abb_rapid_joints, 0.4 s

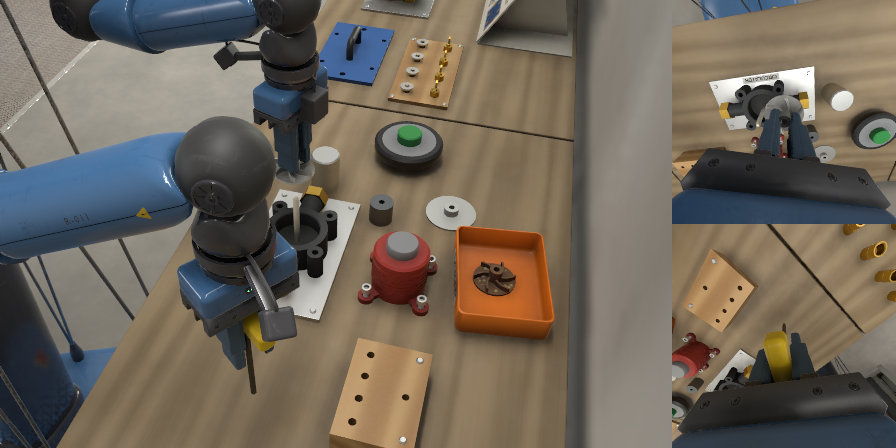R joints -12 10 103 0 -113 -137, 475 -128 159, 0 0 -100, -52 -86 0, 22. L joints -6 -6 117 0 -111 -6, 388 184 137, 0 0 -100, 22 98 0, 16. Torso joints 831. Base. Camera 692 -474 711, -25 67 -70, 93 36 2
T_ROB_R: MoveAbsJ [-12.4,9.7,103.1,0.0,-112.7,-136.5], vmax, fine, tool0;
T_ROB_R: g_MoveTo 21.5;
T_ROB_L: MoveAbsJ [-6.1,-6.0,117.1,-0.2,-110.8,-6.5], vmax, fine, tool0;
T_ROB_L: g_MoveTo 15.6;
Set_torso [831.2];
Set_base [0.0,0.0,0.0];

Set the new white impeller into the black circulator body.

T_ROB_R: MoveAbsJ [-12.5,9.6,103.2,0.0,-112.7,-136.5], vmax, fine, tool0;
T_ROB_R: g_MoveTo 0.0;
T_ROB_L: MoveAbsJ [-12.6,-1.9,113.5,0.2,-111.4,0.2], vmax, fine, tool0;
T_ROB_L: g_MoveTo 0.0;
